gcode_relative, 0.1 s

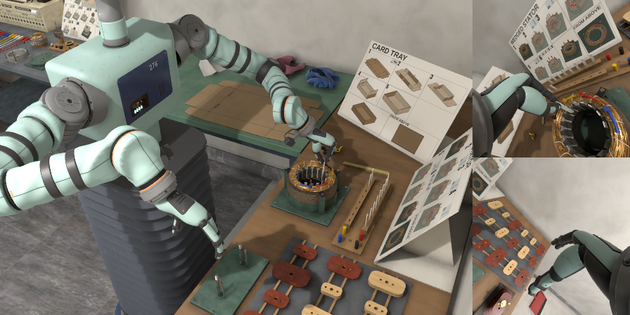R 457 -324 1166, 0 0 -100, 100 0 0, 81, tips 13 -10 103, 18 89 104, 3 90 105. L 476 248 948, 6 4 -100, -89 -46 -7, 0, tips 13 -32 104, 15 -43 106, 5 -37 59. Base. Camera 835 -728 1765, -45 65 -61, 85 52 -7

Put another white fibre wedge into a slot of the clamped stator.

T2 G91 G1 X0.1 Y0.2 Z0.6 A0.2 B-0.7 C0.5 S0.4
